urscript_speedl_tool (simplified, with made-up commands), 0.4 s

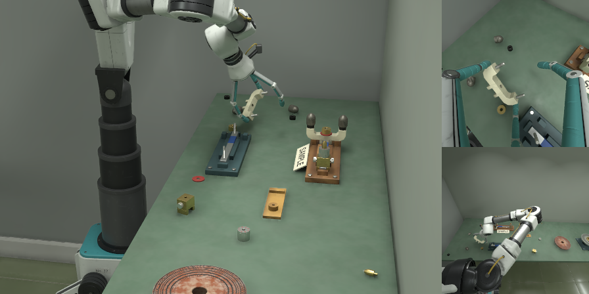R 129 706 1959, 45 82 36, 8 36 -93, 124, tips 0 -70 199, 55 32 200, -62 37 199. Base. Camera 795, 0 40 92, 100 1 0

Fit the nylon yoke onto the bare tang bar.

speedl(in_tool([0.006, -0.050, 0.009, 0.21, 0.50, -0.78]), a=5)
rq_move(97)
set_thumb([0.000, 0.000, 0.000])
set_index([-0.001, 0.001, -0.001])
set_middle([0.003, -0.002, 0.001])
set_base([0.000, 0.000, 0.000])
